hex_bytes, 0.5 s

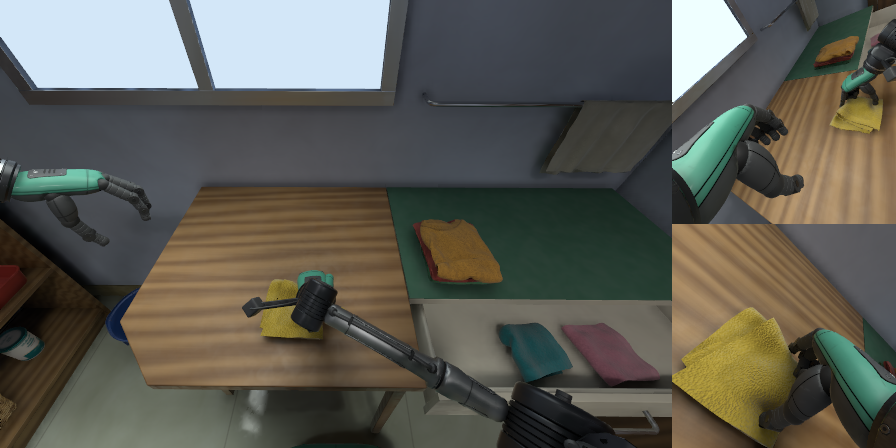R -61 573 315, -1 100 1, -11 -1 99, 64, tips 16 -7 123, 15 100 126, 6 44 74, -10 40 66, -22 39 60. L -376 334 336, 26 97 1, -73 20 -65, 60, tips 15 -9 125, 21 -84 125, 4 -84 125, -13 -84 121, -28 -87 109. Base. Head 0 41. Camera 1376, 0 70 71, 100 0 0

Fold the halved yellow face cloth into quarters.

7FC80E67D7D58097896737EE8258108007DD803800800800800800800800800800800800800800800800600800800800800800800800800800800800800800800800800800800800800
